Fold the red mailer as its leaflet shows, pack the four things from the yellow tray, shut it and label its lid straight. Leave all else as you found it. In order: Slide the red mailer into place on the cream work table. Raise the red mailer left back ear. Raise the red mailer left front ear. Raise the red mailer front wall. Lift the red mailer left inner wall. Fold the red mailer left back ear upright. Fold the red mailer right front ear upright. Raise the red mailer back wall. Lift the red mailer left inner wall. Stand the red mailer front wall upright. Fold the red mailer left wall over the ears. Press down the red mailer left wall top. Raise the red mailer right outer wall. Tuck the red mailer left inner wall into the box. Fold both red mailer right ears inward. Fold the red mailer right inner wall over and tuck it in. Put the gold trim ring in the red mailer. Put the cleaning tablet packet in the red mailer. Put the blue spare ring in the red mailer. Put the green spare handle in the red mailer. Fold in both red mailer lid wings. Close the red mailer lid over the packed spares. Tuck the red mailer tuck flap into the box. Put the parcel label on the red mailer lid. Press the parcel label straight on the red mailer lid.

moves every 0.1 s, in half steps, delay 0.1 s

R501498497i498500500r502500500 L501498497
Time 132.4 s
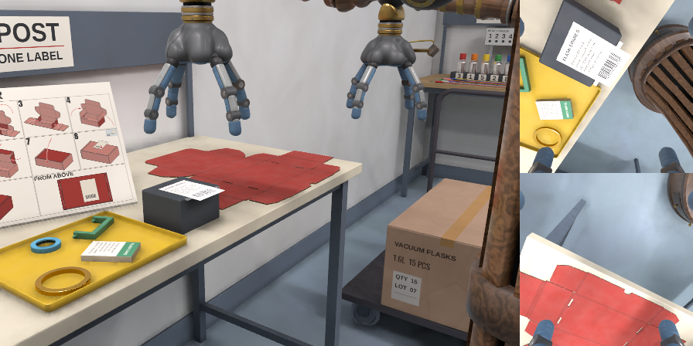C517 R578552574500600500424500436195t500390679i609500679m500609679r391500679e658486506 L469544496500600500576500565195t500610679i610500679m500390679r390500679e558480442

Ri492500502r508500502
Ri484500505r516500505
Ri484500504r516500504
Ri483500504r517500504
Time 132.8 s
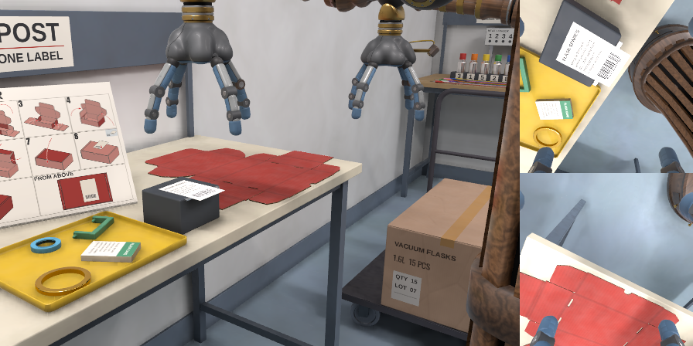C517 R578552574500600500424500436195t500390679i599500682m500609679r401500682e658486506 L470544497500600500576500565195t500610679i610500679m500390679r390500679e558480442

Ri483500503r517500503
Ri483500502r517500502
Ri483500501r517500501
Ri483500501r517500501
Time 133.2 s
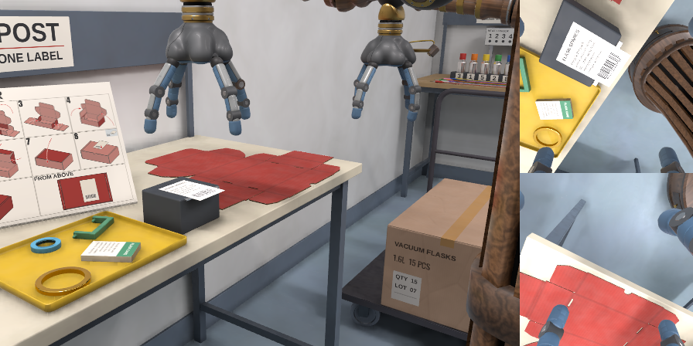C517 R578552574500600500424500436195t500390679i578500686m500609679r422500686e658486506 L470544497500600500576500565195t500610679i610500679m500390679r390500679e558480442

Ri483500500r517500500
Ri483500499r516500499
Ri484500498r516500499
Ri484500498r514500499
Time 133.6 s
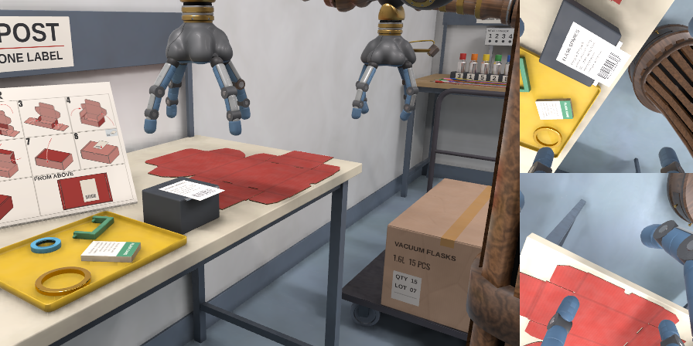C517 R578552574500600500424500436195t500390679i558500685m500609679r442500685e658486506 L470544497500600500576500565195t500610679i610500679m500390679r390500679e558480442

Ri484500497r512500499
Ri484500496r512500499
R500496496i484500495r512500498
R499496494i485500495r512500498
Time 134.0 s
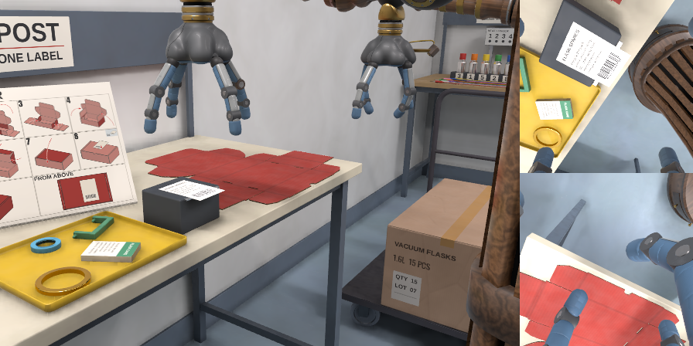C517 R578552574500600500424500436195t500390679i539500682m500609679r457500684e658486506 L470544497500600500576500565195t500610679i610500679m500390679r390500679e558480442

R499496494i485500494r512500498
Ri486500494r511500498
Ri486500493r511500497
Ri486500492r511500497
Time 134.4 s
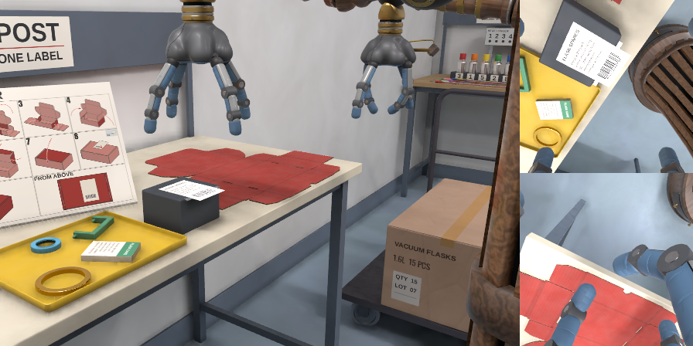C517 R578551573500600500424500436195t500390679i521500675m500609679r471500682e658486506 L470544496500600500576500565195t500610679i610500679m500390679r390500679e558480442

Ri487500492
Ri487500491 B500497501
Ri488500491 B500492502
Ri488500490 B500487503
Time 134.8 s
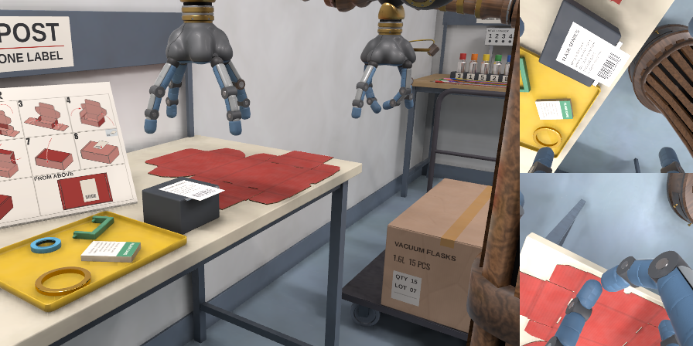C517 R578551574500600500424500435195t500390679i505500665m500609679r480500679e658486506 L470544497500600500576500565195t500610679i610500679m500390679r390500679e559480442

Ri489500490 B500482505
Ri489500489 B501477506
Ri490500489 B501473507
Ri490500489 B501469508
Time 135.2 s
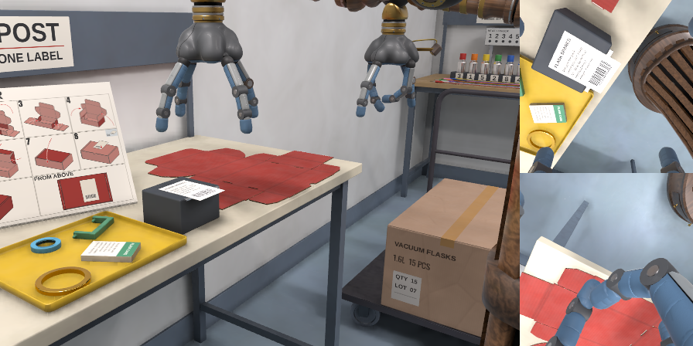C517 R582551580500600500425500434195t500390679i491500652m500609679r480500679e662486512 L475544501500600500575500566195t500610679i610500679m500390679r390500679e564480447

Ri491500488 B501464510
Ri492500488 B501460511
Ri492500488 B501458511
Ri493500488 B501455511
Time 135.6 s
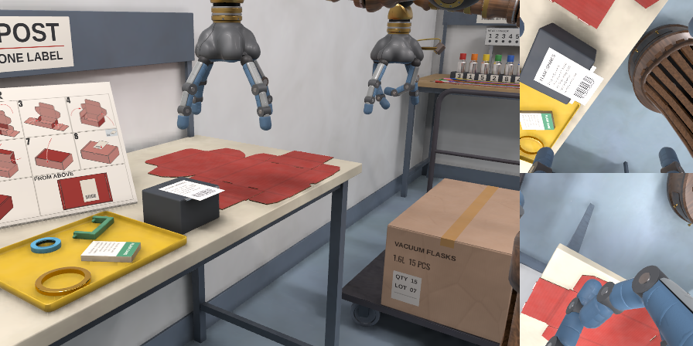C517 R588551590500600500427500432195t500390679i480500638m500609679r480500679e670486525 L484544508500600500573500568195t500610679i610500679m500390679r390500679e574480457

Ri494500488 B501451512
Ri496500490 B501449514
Ri498500492 B502448514
Ri499500494 L498500496 B502446514
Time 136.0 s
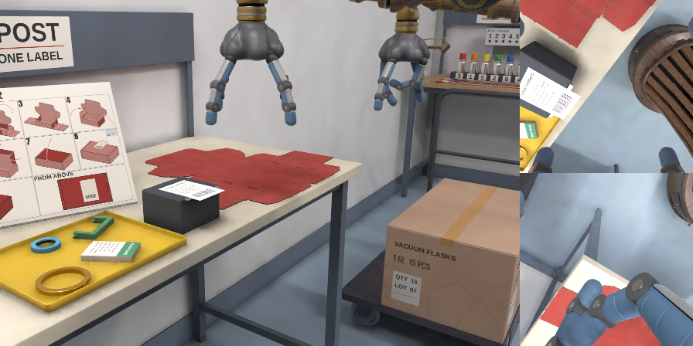C517 R597551605500600500429500429195t500390679i473500624m500609679r480500679e681486542 L496544519500600500570500571195t500610679i610500679m500390679r390500679e587480471

Ri500500495 B502445514
Ri501500495 B502445515
Ri501500495 B502445515
Ri501500495 B501445514
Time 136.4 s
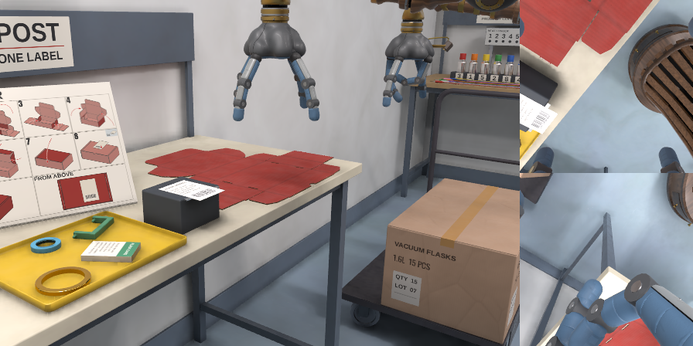C517 R605551622500600500433500426195t500390679i473500617m500609679r480500679e692486563 L508544532500600500567500574195t500610679i610500679m500390679r390500679e601480487

B501446514
B501448514
B501450513
B501452512
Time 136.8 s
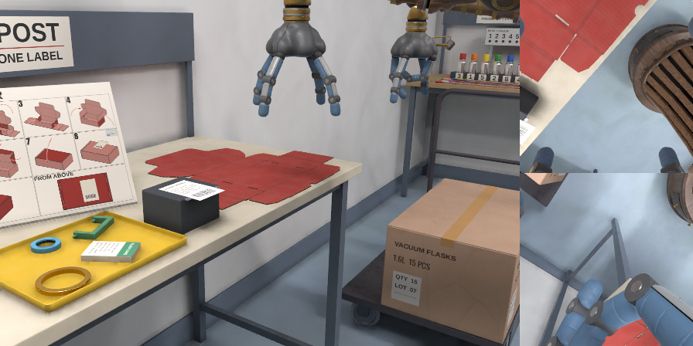C517 R613551639500600500436500423195t500390679i474500614m500609679r480500679e702486584 L520544544500600500564500577195t500610679i610500679m500390679r390500679e615480504

B502455512
B502458512
B501462511
B500465509
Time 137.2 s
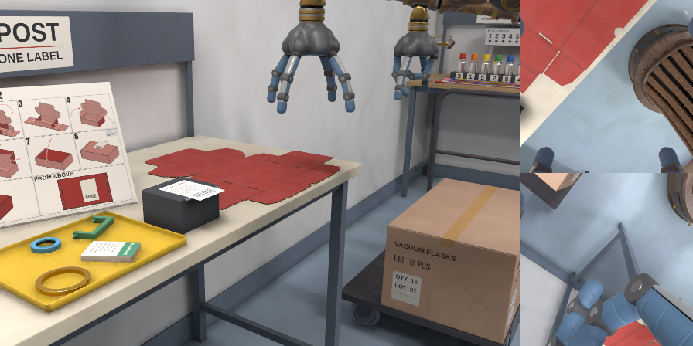C517 R619551653500600500439500421195t500390679i474500614m500609679r480500679e710486602 L529544555500600500561500579195t500610679i610500679m500390679r390500679e626480519

L502498495 B501470508
B501474507
B500479505
B500483504
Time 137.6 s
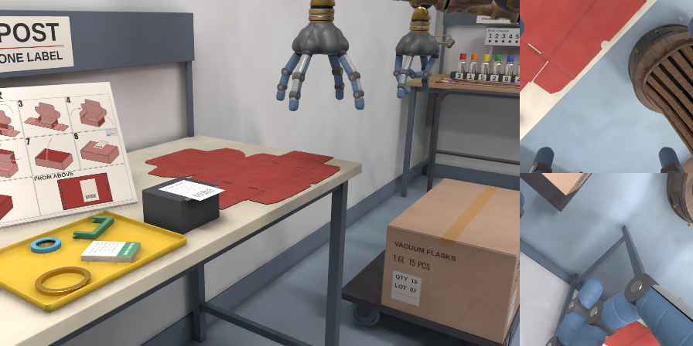C517 R623551662500600500441500420195t500390679i474500614m500609679r480500679e715486614 L535544562500600500559500580195t500610679i610500679m500390679r390500679e633480529

B500488503
B500493502
hold
hold
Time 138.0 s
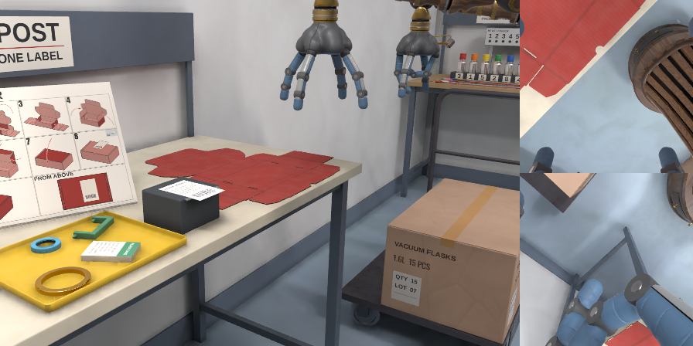C517 R624551665500600500441500419195t500390679i474500614m500609679r480500679e717486619 L537544565500600500559500581195t500610679i610500679m500390679r390500679e636480533

hold
hold
L500498500
L500496500500498500500
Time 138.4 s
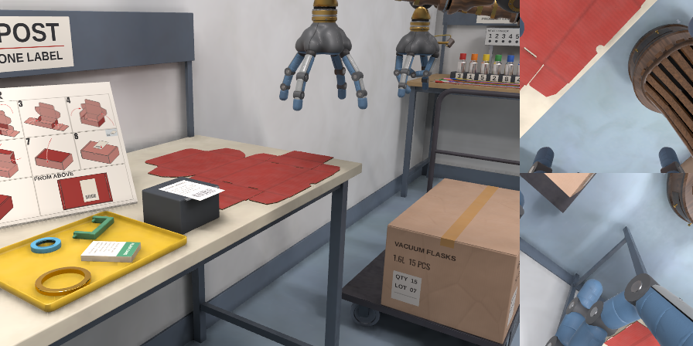C517 R624551665500600500441500419195t500390679i474500614m500609679r480500679e717486619 L537544564500600500559500581195t500610679i610500679m500390679r390500679e636480533

L496496497
L492496498501496502500e491502500
L489494497501496502500e488504500
L489492497499496503500e487502500
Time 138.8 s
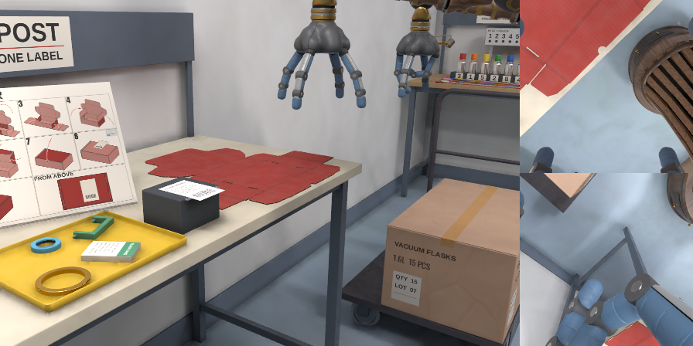C517 R624551665500600500441500419195t500390679i474500614m500609679r480500679e717486619 L535544565499600500557500582195t500610679i610500679m500390679r390500679e635480533

L489492497498494501500e487502500
L487492498501492502500e483502502
L483490498501492502500e483502502
L483490498499492503500e480502502
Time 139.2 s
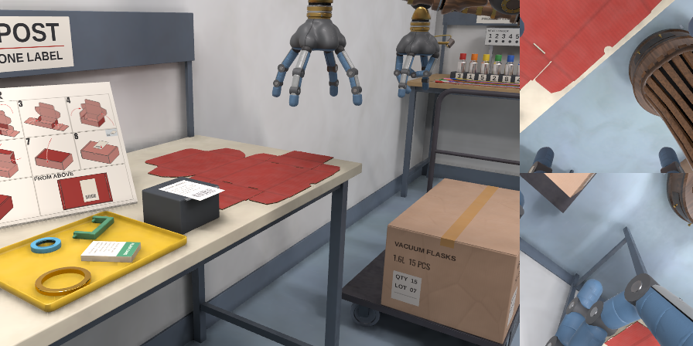C517 R624551665500600500441500419195t500390679i474500614m500609679r480500679e717486619 L532542565498600499553501585195t500610679i610500679m500390679r390500679e633481533

L480490497499490503500e479502500
L479488495501490502500e478504501
L477486496501490502500e477504499
L477486495499488503500e477504499
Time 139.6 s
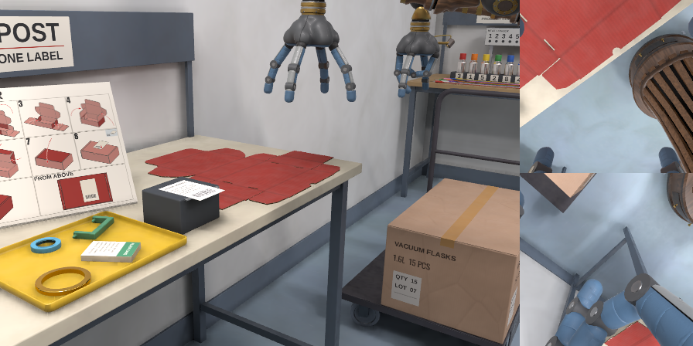C517 R624551665500600500441500419195t500390679i474500614m500609679r480500679e717486619 L528540565497600499546503588195t500610679i610500679m500390679r390500679e629482533

L477488495499486503500e477504499
L475488495500486504500e474506498
L475486495498486505500e473506496
L473486492497486504500e470506496
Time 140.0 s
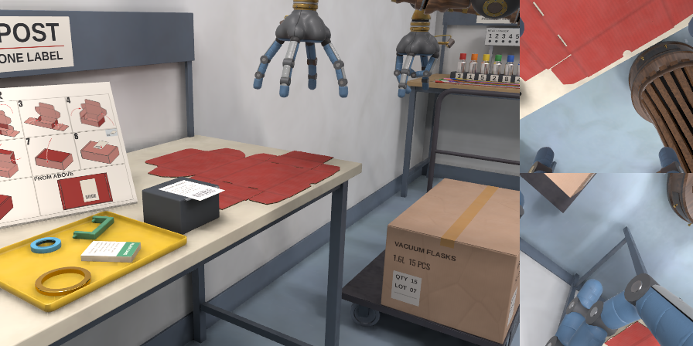C517 R624551665500600500441500419195t500390679i474500613m500609679r480500679e717486619 L522537565495600497537505593195t500610679i610500679m500390679r390500679e624483532

L472486490497484504500e468506495
L471486488499484503500e469506494
L473486488500484504500e469506494
L473488488498482505500e468508492
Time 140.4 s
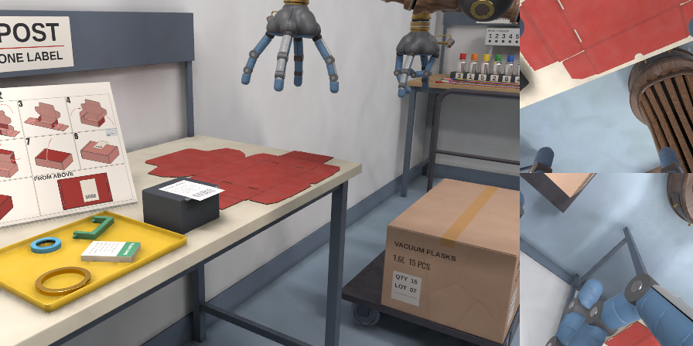C517 R624551665500600500441500419195t500390679i474500613m500609679r480500679e717486619 L516534563493600494525507596195t500610679i610500679m500390679r390500679e617485531

L472488486496480505500e466508489
L472490486496480505500e465508490
L471490484497480506500e467508486
L472494481497482506500e468510483
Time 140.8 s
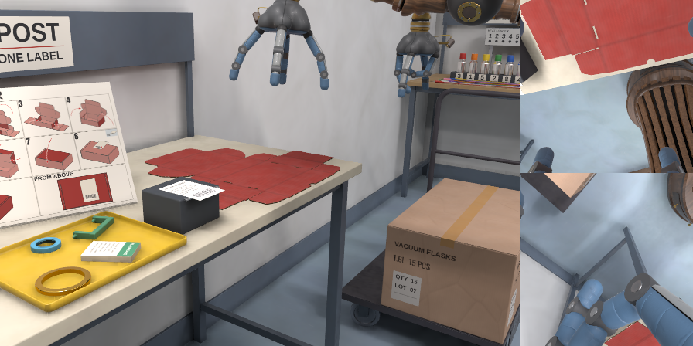C517 R624551665500600500441500419195t500390679i474500614m500609679r480500679e717486619 L509532561490599490510511599195t500610679i610500679m500390679r390500679e610487528

L472496481498482508500e467510481
L473498483496482509500e467514477
L473502483497482511500e468514474
L474510485498484513500e472516470
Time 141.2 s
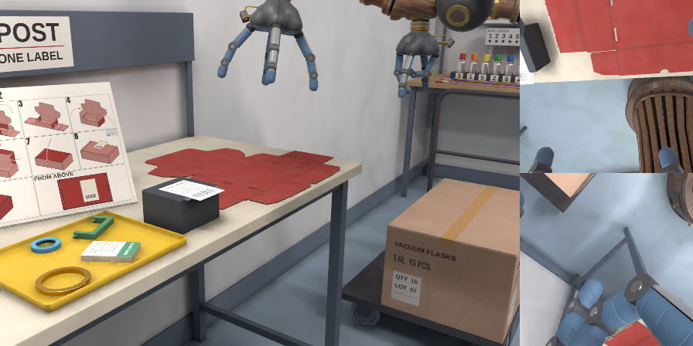C517 R624551665500600500441500419195t500390679i474500614m500609679r480500679e717486619 L503531557486598485495515599195t500610679i610500679m500390679r390500679e604490524

L475514488498488513500e475518466
L480518493498494513500e478520464
L486522499497498515500e484520463
L491524505497504515500e491520462
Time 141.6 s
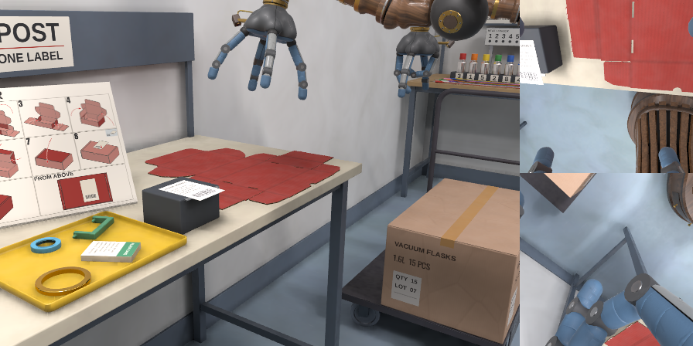C517 R624551665500600500441500419195t500390679i474500614m500609679r480500679e717486619 L497535556478596481486516598195t500610679i610500679m500390679r390500679e598494516

L500524513499510514500e493520463
L507524521497516515500e499518464
L514520529494524515500e502516467
L520514537493530513500e504514470
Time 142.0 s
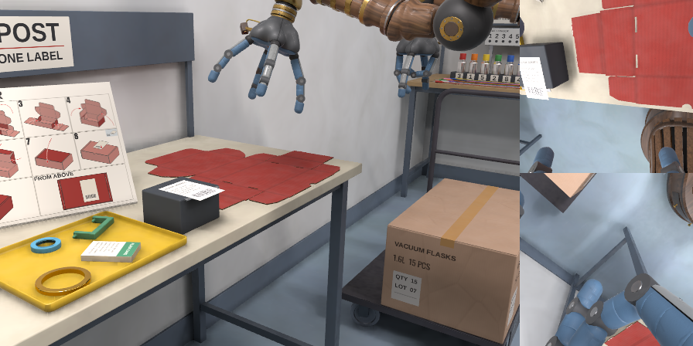C517 R624551665500600500441500419195t500390679i474500613m500609679r480500679e717486619 L497540560466592480492518598195t500610679i610500679m500390679r390500679e598499507

L528510544492534514500e506514474
L535504547490538515500e508512477
L540496553489540513500e507510480
L545488558489542513500e506506485
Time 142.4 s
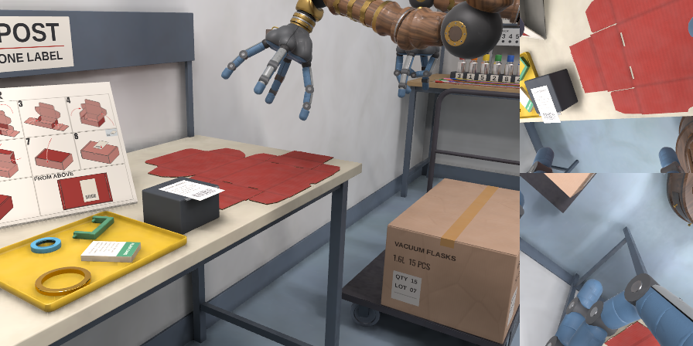C517 R624551665500600500441500419195t500390679i474500613m500609679r480500679e717486619 L503542571452586484516526595195t500610679i610500679m500390679r390500679e599502500

L548484558489542513500e505504488
L546476559489540513500e502502492
L540472553490538510500e497502495
L534468545492536507500e493502495
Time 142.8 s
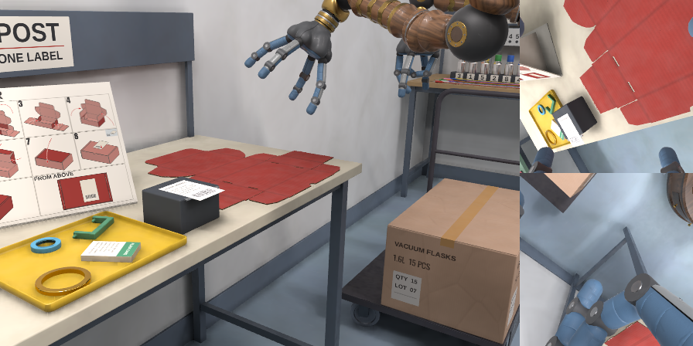C517 R624551665500600500441500419195t500390679i474500613m500609679r480500679e717486619 L513538585440580494541538583195t500610679i610500679m500390679r390500679e601503497

L522470536496534505500e486500492
L509476525496530502500e481500490
L499484514500524500500e480500488
L492490507501520497500e482502487
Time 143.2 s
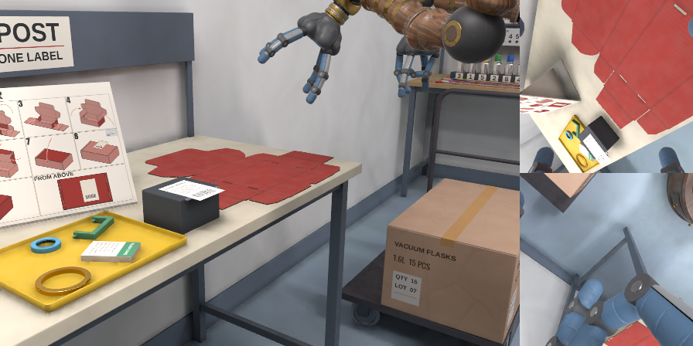C517 R624551665500600500441500419195t500390679i474500614m500609679r480500679e717486619 L517532593437578505559543569195t500610679i610500679m500390679r390500679e598504495

L489494501503520496500e482502484
L490498499504518495500e483502482
L491502496503518494500e482502480
L493502495503518494500e484504479
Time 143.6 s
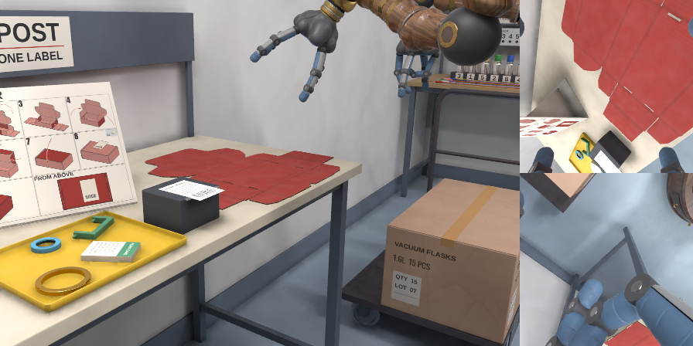C517 R624551665500600500441500419195t500390679i474500613m500609679r480500679e717486619 L515532594441579515569540560195t500610679i610500679m500390679r390500679e595504491

L494504494504518495500e487504480
L495502496504518495500e489502479
L497500495504516495500
L499500494504516495500e489502479
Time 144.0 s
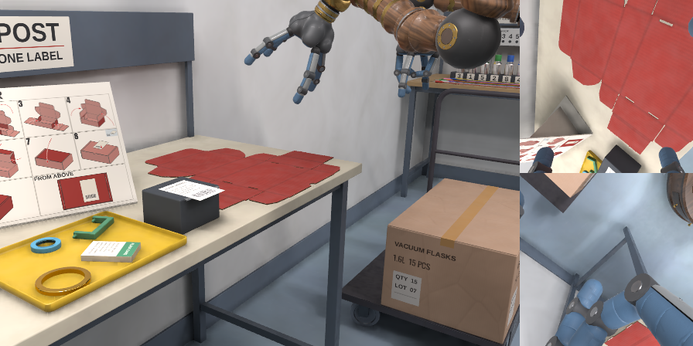C517 R624551665500600500441500419195t500390679i474500613m500609679r480500679e717486619 L514532594447581525578536551195t500610679i610500679m500390679r390500679e592505485

L503500496507518496500
L502498495507518496500e492504477
L507498496507518496500
L506496494507516496500e491502480
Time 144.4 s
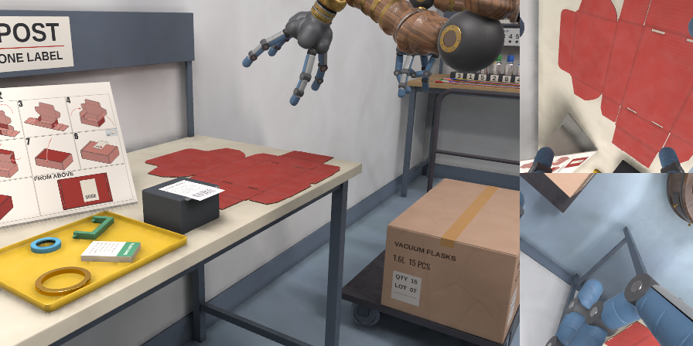C517 R624551665500600500441500419195t500390679i474500613m500609679r480500679e717486619 L514533594453581535585532541195t500610679i610500679m500390679r390500679e592506480

L508496498507516496500e490502478
L509494495508516498500e494502481
L512492498510518497500e498502480
L512490498510516497500e498502483
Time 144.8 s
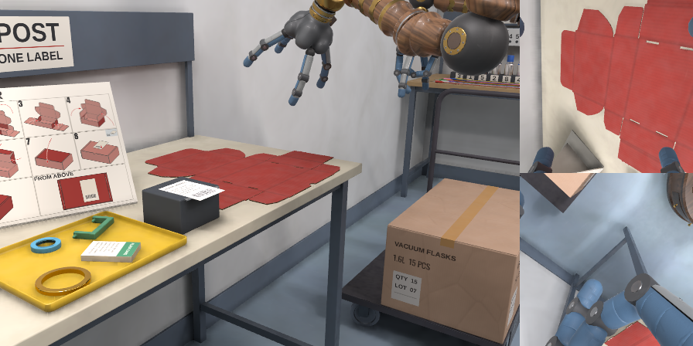C517 R624551665500600500441500419195t500390679i474500613m500609679r480500679e717486619 L517532594460580545591528532195t500610679i610500679m500390679r390500679e591507475

L513488500510516497500e498502483
L516486500511516499500e500502484
L516484500511516499500e500502484
L516482500511514499500e501502486
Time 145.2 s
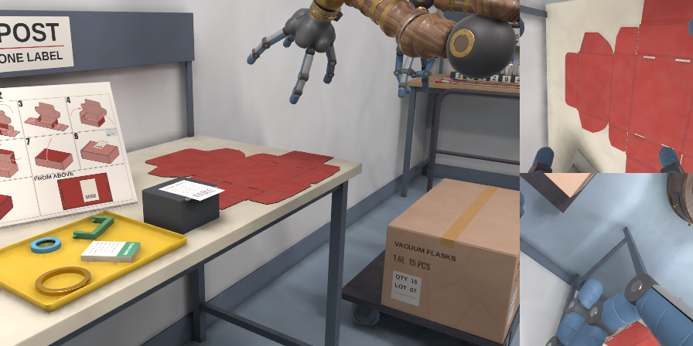C517 R624551665500600500441500419195t500390679i474500613m500609679r480500679e717486619 L520529595467577555594525522195t500610679i610500679m500390679r390500679e592508471

L516480500512514498500e501502486
L517478502513514500500e503502485
L517476502513514500500e502502487
L518474504514516501500e500500488
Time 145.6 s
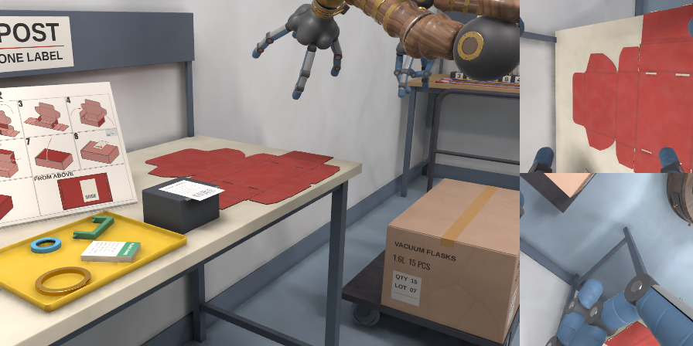C517 R624551665500600500441500419195t500390679i474500613m500609679r480500679e717486619 L524524597474571565596522514195t500610679i610500679m500390679r390500679e594509468

L520472507513516502500e498500488
L521472514514518504500e492500489
L526474522514524508500e479498486
L529480528510530518500e457492480
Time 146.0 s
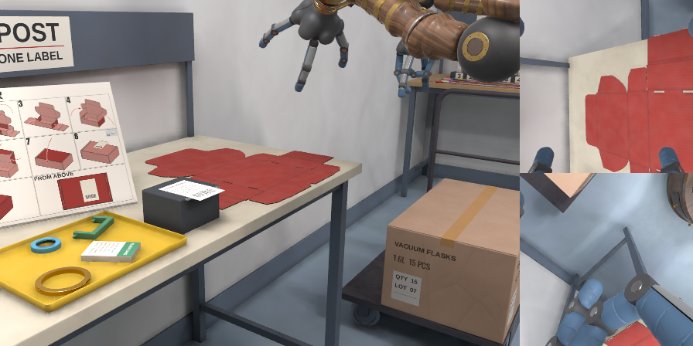C517 R624551665500600500441500419195t500390679i474500613m500609679r480500679e717486619 L529518600481564575597524504195t500610679i610500679m500390679r390500679e595509465

L525492525503534521500e437486477
L514500513497532520500e427482478
L503502501494526519500e424478478
L495500491492524518500
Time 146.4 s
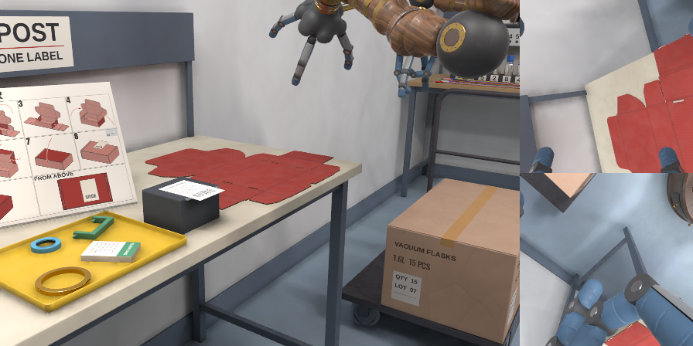C517 R624551665500600500441500419195t500390679i474500613m500609679r480500679e717486619 L533517605490561578591538482195t500610679i610500679m500390679r390500679e584507461

L490498482491522516500e427472478
L487494475490520515500e428470476
L482490467487518514500e429468475
L479488461487518514500e434466475
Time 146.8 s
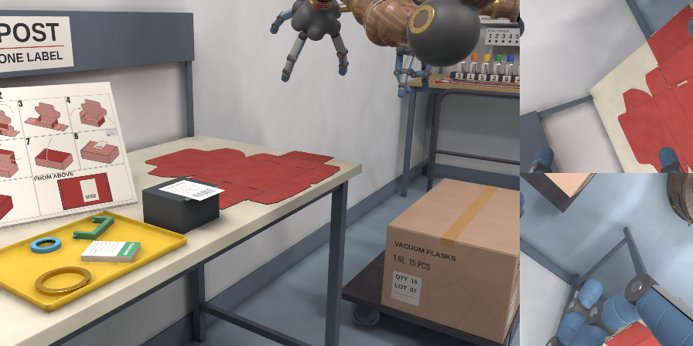C517 R624551665500600500441500419195t500390679i474500613m500609679r480500679e717486619 L531517602493566575581547465195t500610679i610500679m500390679r390500679e570502455

L479486457486518512500e437466473
L479484452488516511500e439464472
L481484449487516509500e443462470
L480484447485516510500e445462471
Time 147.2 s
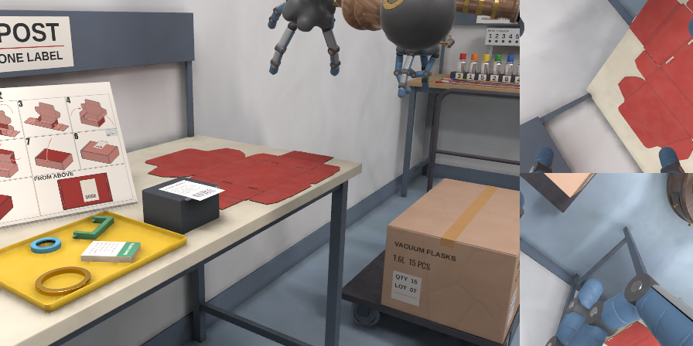C517 R624551665500600500441500419195t500390679i474500613m500609679r480500679e717486619 L526514592496572569571551451195t500610679i610500679m500390679r390500679e558495449

L484486445485516510500e448460471
L486488444484514509500e452460469
L485488442484514509500e454458470
L486490441484514509500e456458469
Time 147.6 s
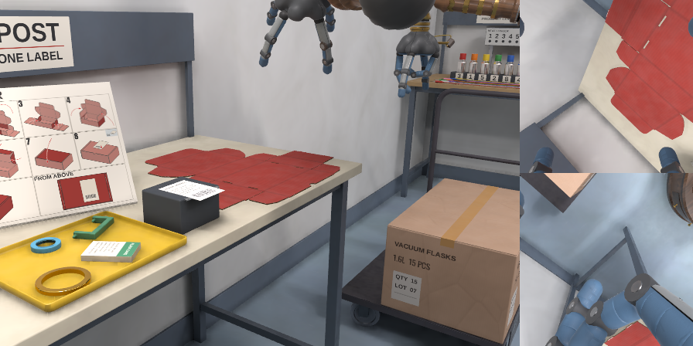C517 R624551665500600500441500419195t500390679i474500614m500609679r480500679e717486619 L522512581497580560560550438195t500610679i610500679m500390679r390500679e548487441

L488490440483514507500e459458470
L491492441483514507500e462458473
L491492441485514506500e466458471
L491494441484512504500e469458472
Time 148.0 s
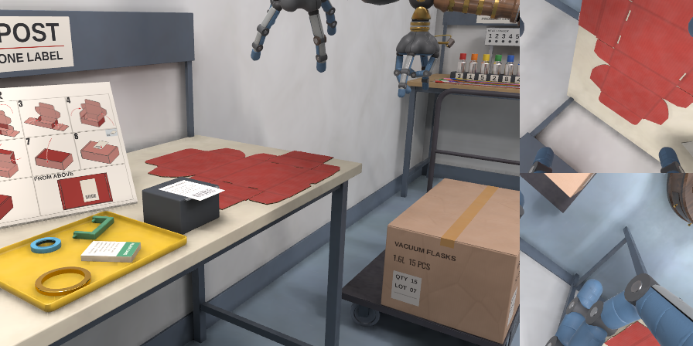C517 R624551665500600500441500419195t500390679i474500613m500609679r480500679e717486619 L520510568498586551550545426195t500610679i610500679m500390679r390500679e540479434

L493494440484512504500e471460475
L495494441484512504500e473460476
L495494444484512504500e473460476
L495494444484510504500e476460477
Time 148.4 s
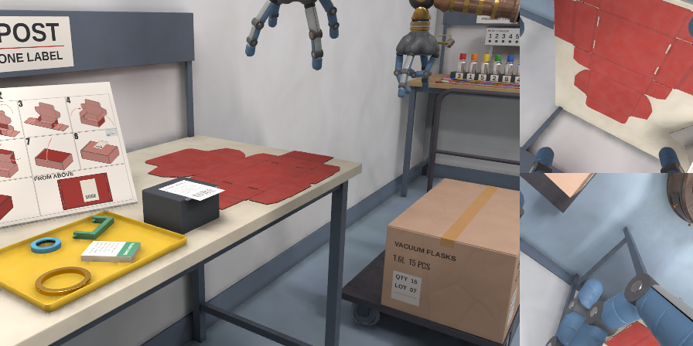C517 R624551665500600500441500419195t500390679i474500613m500609679r480500679e717486619 L518509555498591541541538417195t500610679i610500679m500390679r390500679e535471426

L496494443483510502500e479462477
L497492445485510501500e481462478
L498494446485510501500e482464480
L499494448485510501500e483466482
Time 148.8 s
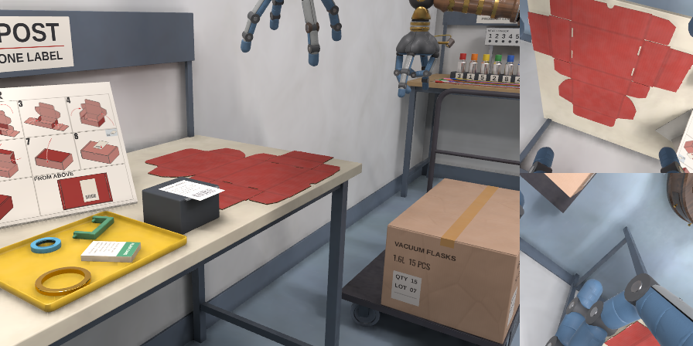C517 R624551665500600500441500419195t500390679i474500613m500609679r480500679e717486619 L517508543499595531534529411195t500610679i610500679m500390679r390500679e531462420

L499494448486508503500e485466481
L500494450487508500500e486466483
L499494453487508500500e487468484
L501494456487506500500e488470486
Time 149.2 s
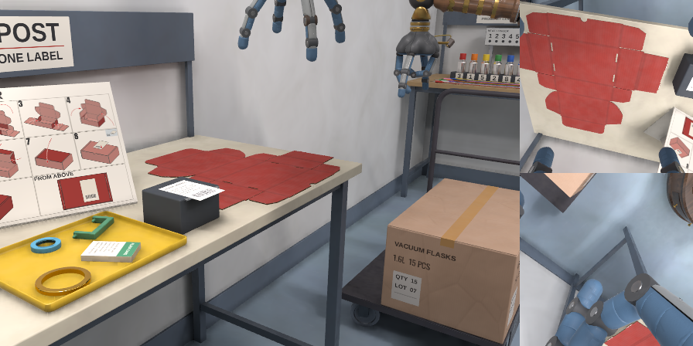C517 R624551665500600500441500419195t500390679i474500613m500609679r480500679e717486619 L516507532499598521527520406195t500610679i610500679m500390679r390500679e528455415

L502494458488506500500e491472487
L500494459488506500500e491474487
L501494461489506501500e492476489
L501494465491506500500e493478490
